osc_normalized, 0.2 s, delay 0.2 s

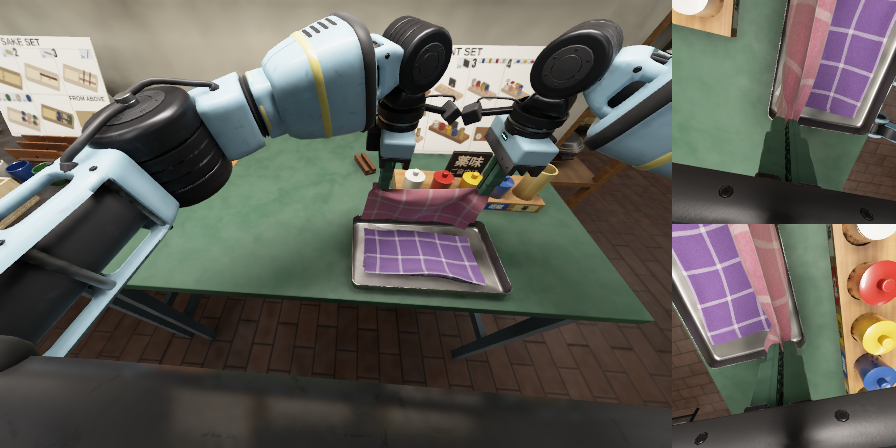R 549 -264 157, 0 -1 -100, 100 -2 0, 2. L 553 -67 157, -1 0 -100, -100 2 1, 2. Base. Head 4 52. Camera 204 5 458, 61 4 -79, 7 -100 0

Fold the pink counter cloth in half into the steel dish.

[-0.056, -0.002, -0.059, 0.004, -0.053, -0.002, 0.94, -0.062, 0.006, -0.061, 0.002, -0.053, 0.005, 0.95, 0.000, 0.000, 0.000, 0.000, 0.000]
